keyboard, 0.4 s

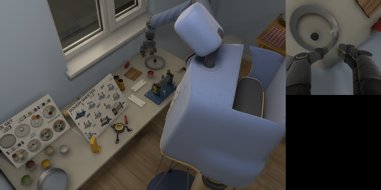R 47 1428 1675, -6 98 21, -100 -7 5, 30, tips 0 -27 176, 15 25 178, -15 25 179. Base. Camera 1523, 0 77 64, 100 0 0

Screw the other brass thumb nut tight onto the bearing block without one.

> a29 f34 w49 k4 q10 l4 x1
